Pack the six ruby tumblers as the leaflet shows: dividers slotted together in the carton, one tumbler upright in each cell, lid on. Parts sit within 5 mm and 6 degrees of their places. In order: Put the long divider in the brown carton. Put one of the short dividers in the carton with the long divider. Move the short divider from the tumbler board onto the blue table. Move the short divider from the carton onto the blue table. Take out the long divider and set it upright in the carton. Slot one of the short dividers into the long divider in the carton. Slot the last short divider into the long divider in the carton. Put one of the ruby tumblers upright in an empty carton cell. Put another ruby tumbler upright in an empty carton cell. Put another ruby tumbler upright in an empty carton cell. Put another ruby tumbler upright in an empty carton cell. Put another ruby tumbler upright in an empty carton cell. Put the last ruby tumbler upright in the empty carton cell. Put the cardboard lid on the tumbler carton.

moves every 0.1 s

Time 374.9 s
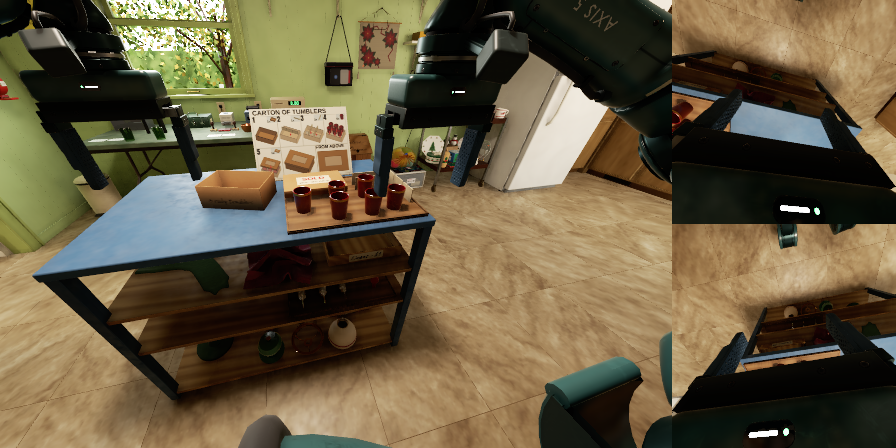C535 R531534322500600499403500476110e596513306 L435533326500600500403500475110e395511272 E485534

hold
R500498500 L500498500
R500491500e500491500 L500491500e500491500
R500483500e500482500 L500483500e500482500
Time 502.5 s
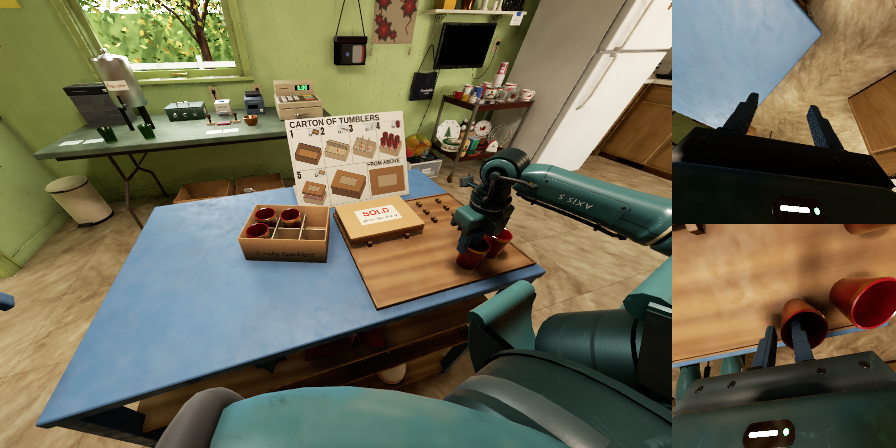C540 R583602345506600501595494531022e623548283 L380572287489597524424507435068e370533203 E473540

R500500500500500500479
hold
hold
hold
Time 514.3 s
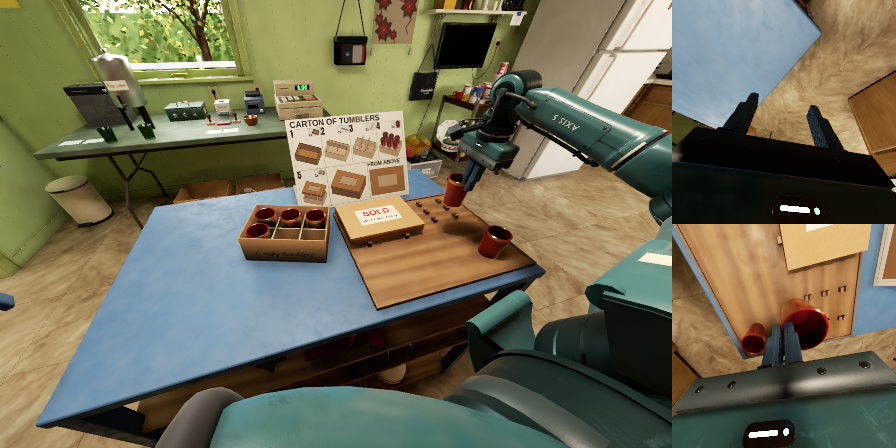C540 R582575371498600505469494595004e614537302 L380572287489597523424507435068e370533203 E473540

R444500493500481500500e488489515
R444499493500481501500e485488518
R444500493499481500500
R444500494500482500500
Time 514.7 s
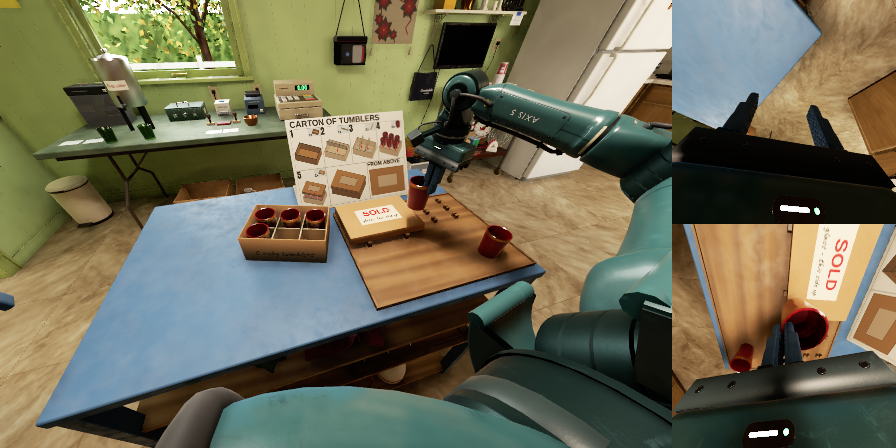C540 R557575369497600504443495582004e608532310 L380572287489597523424507435068e369533203 E473540

R443500493500482501500
R444500493500481501500
R444500493500481501500e470486522
R444500493500481501500
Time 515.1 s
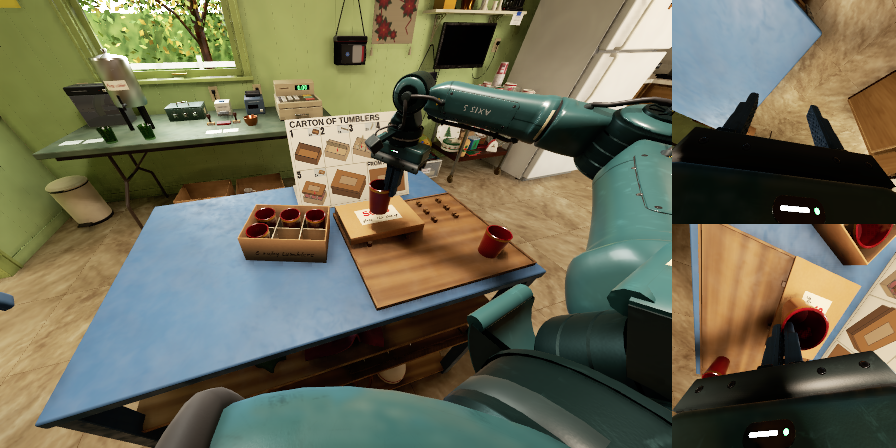C540 R533575366496600503422495563004e597527320 L380571287488597523424507435068e369533203 E473540

R444499493500481501500
R444499493500482501500
R444499494501482501500
R444500494501481501500
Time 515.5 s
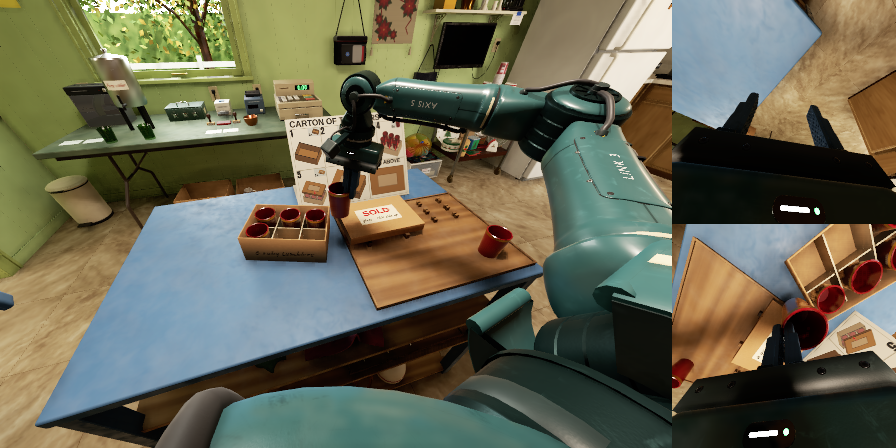C540 R508574364494600502408494538004e580523329 L380571287488597524424507435068e370533203 E473540

R444500493500481501500
R444500493500482501500e453494511
R446503493501484501500
R450506494501486501500
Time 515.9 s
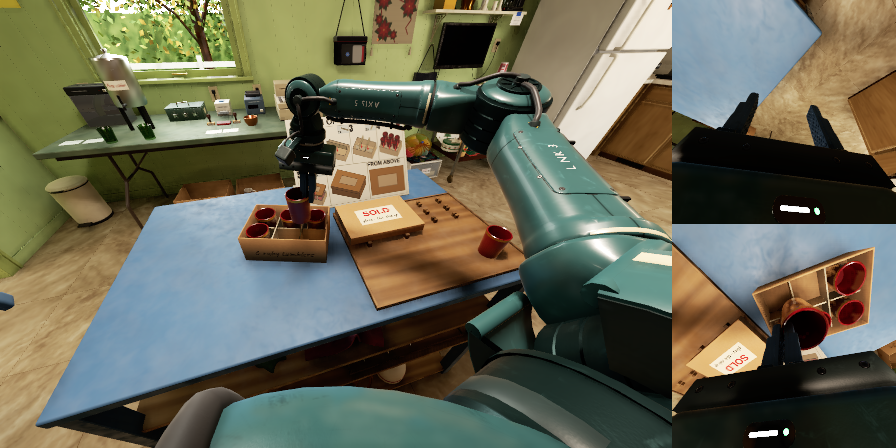C540 R487575362493600500401493516004e560522334 L380571287488597524424507435068e370533203 E473540

R462509495501491501500
R476510497501495500500
R489506499
R496502500
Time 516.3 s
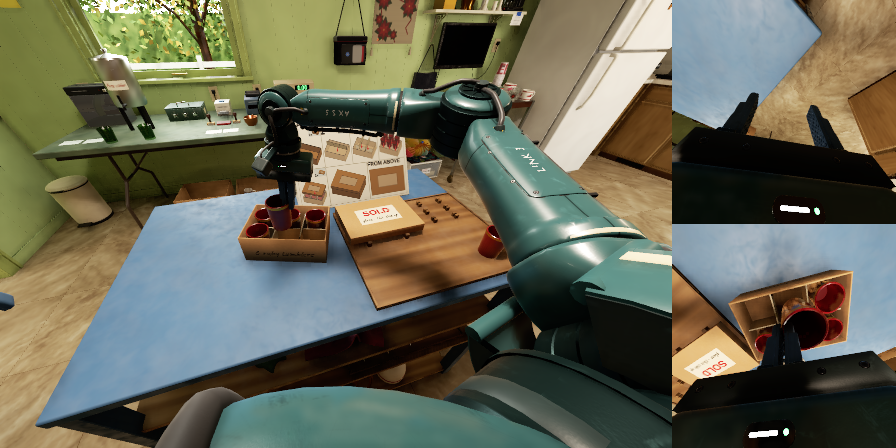C540 R475579361493600501400493506004e549523335 L380572287489597523424507435068e370533203 E473540

hold
R500500500
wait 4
R502508500500500501500
R504517499
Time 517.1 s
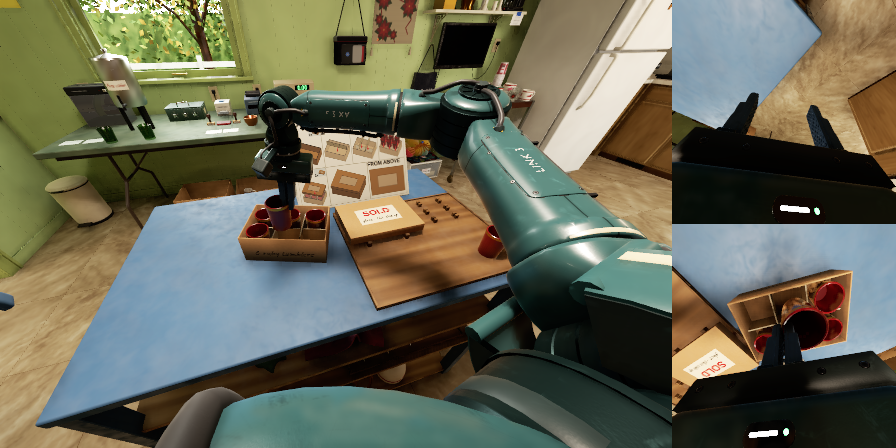C540 R475579361493600501400493506004e549524335 L380571287489597524424507435068e370533203 E473540

R504525499
R501528500
R500530500
R499529500
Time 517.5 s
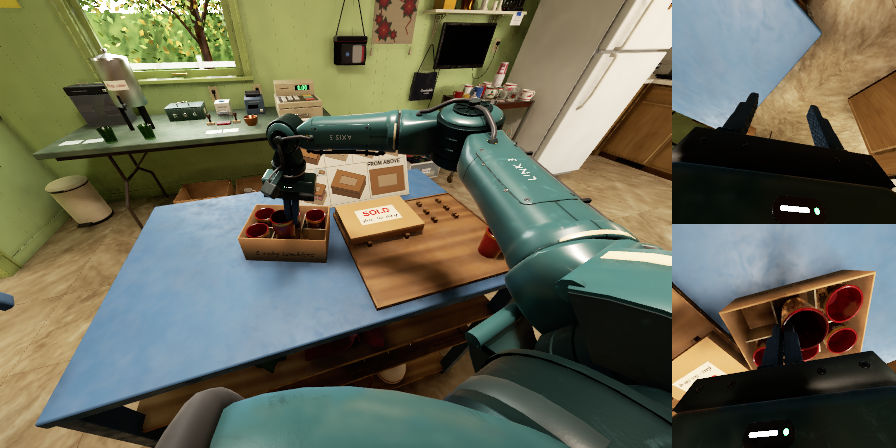C540 R476593360493600501400492506004e550530336 L380571287489597524424507435068e370533203 E473540

R499526500500500501500
R500521500
R501515500
R500509500
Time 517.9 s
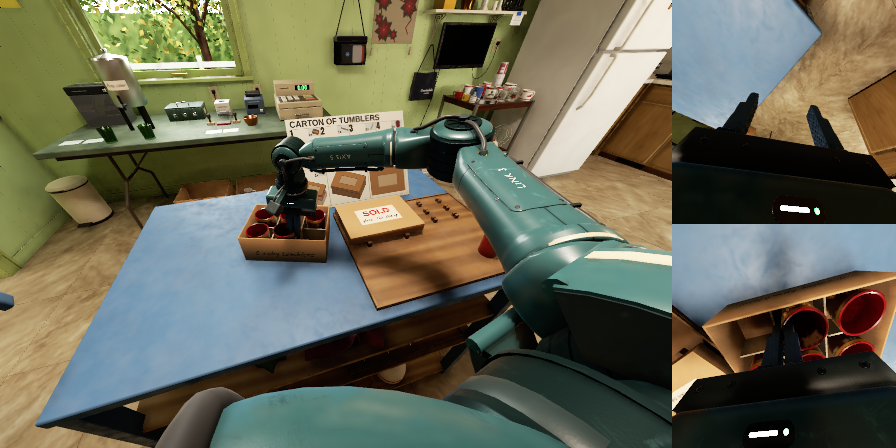C540 R476602360492600501401492506004e550534337 L380571287489597524424507435068e370533203 E473540

R500505500
hold
hold
R500500500
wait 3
R500500500500500500514
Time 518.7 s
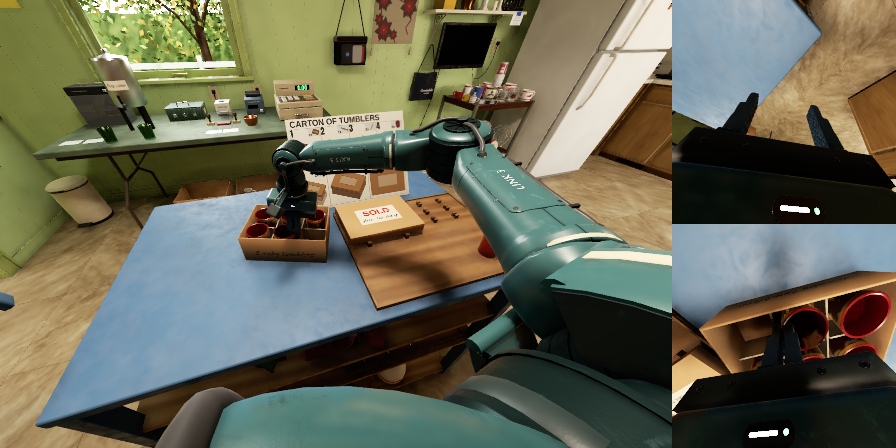C540 R476603361492600501401492506004e550535337 L380571287489597524424507435068e370533203 E473540

R500500500500500500509
hold
hold
R500495500
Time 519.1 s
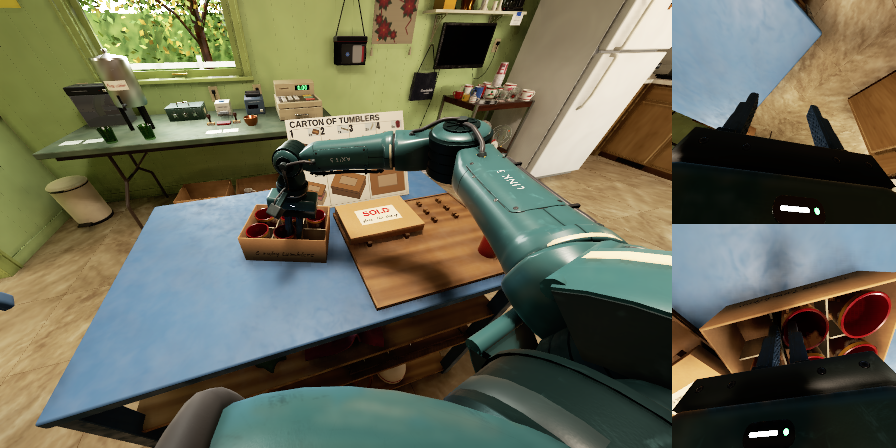C540 R476603360492600501401492506013e550535337 L380571287489597524424507435068e370533203 E473540

R500484500
R504473500
R512467499500500499500
R524470500500501499500
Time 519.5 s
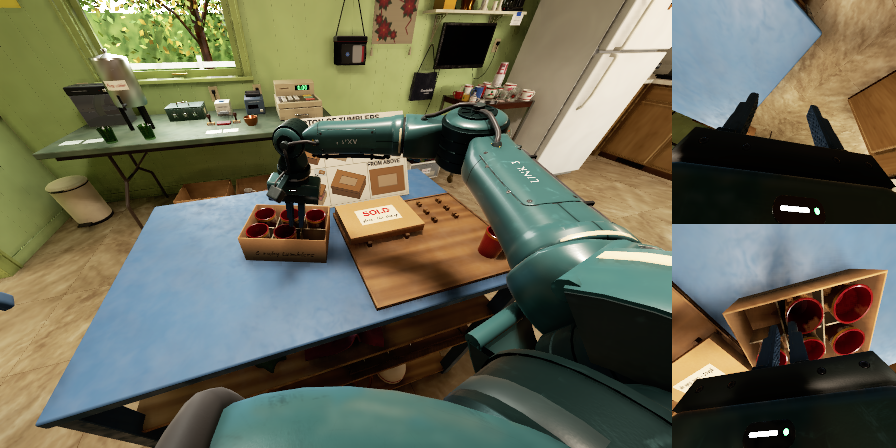C540 R479591360492600501401492506013e553530336 L380571287489597524424507435068e370533203 E473540

R539483501499502498500
R550496500499502498500
R554500500500502498500
R555500500500502498508
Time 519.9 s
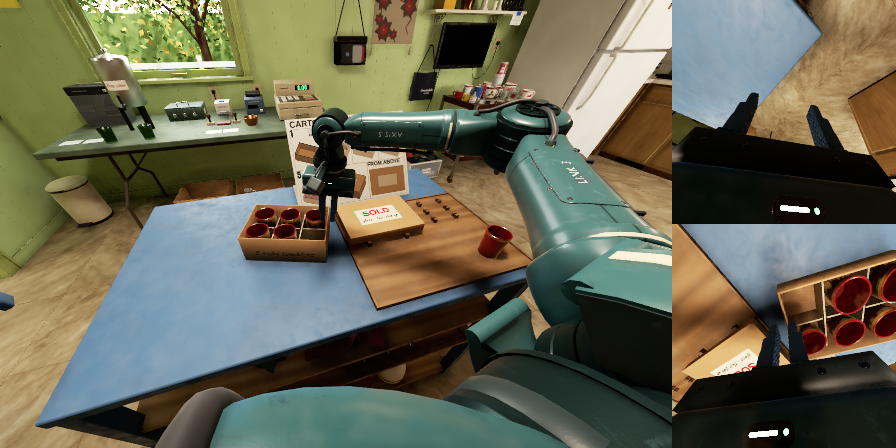C540 R498588360494600501401494509013e571529333 L380571287489597524424507435068e370533203 E473540

R554500500499502497500e543500485
R554500500499502497500e542500482
R554500500499502497500e540502480
R554500501
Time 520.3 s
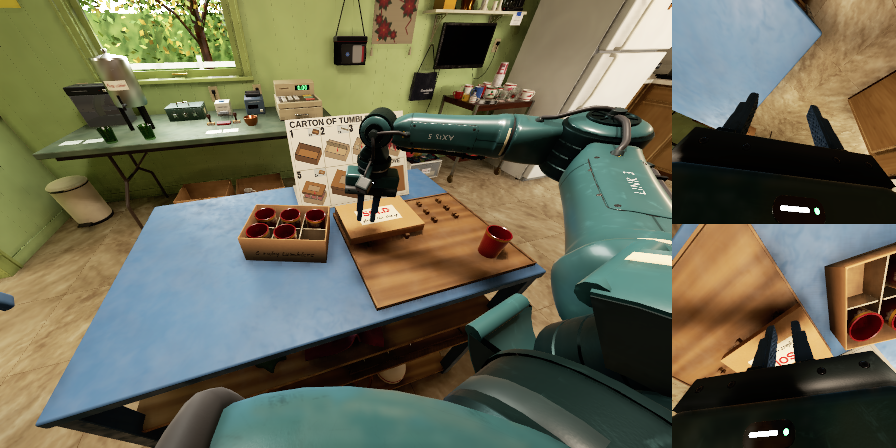C540 R522588359498600500401498512021e589530325 L380572287489597524424507435068e370533203 E473540

R554500501500502498500
R554500500500502497500
R554500500499502497500
R554500500499502497500
